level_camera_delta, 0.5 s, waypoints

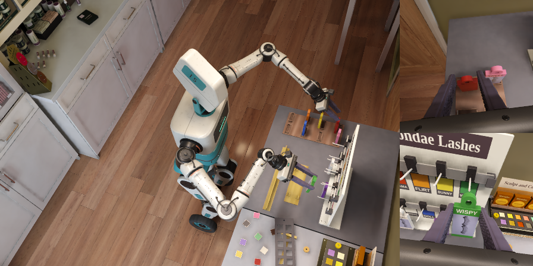R 309 1601 731, 80 51 -32, -37 -1 -93, 50. L 534 1741 1187, 62 77 -19, -29 0 -96, 44. Base. Camera 1897, -11 83 54, 99 13 0

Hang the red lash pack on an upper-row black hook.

R517502492500500500497 L500500501500499500500 B500500500
